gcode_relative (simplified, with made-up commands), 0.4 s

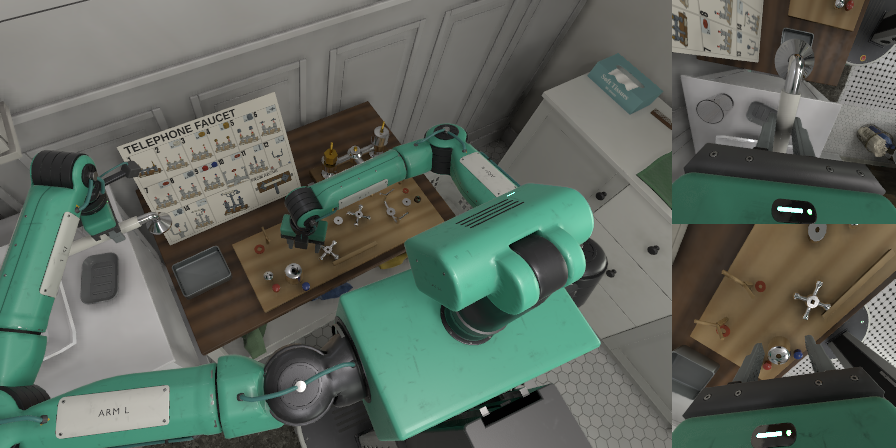R 436 110 114, -1 0 -100, -52 -85 0, 61. L 506 498 343, 0 0 -100, -99 -13 0, 23. Base. Camera -6 270 1141, 41 -23 -88, -38 -92 7

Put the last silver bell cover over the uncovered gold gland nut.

T1 G91 G1 X-28.4 Y38.0 Z-17.5 A-0.1 B0.1 C1.2 S60.8
T2 G91 G1 X-0.1 Y0.4 Z-0.1 A0.0 B0.0 C0.0 S0.0
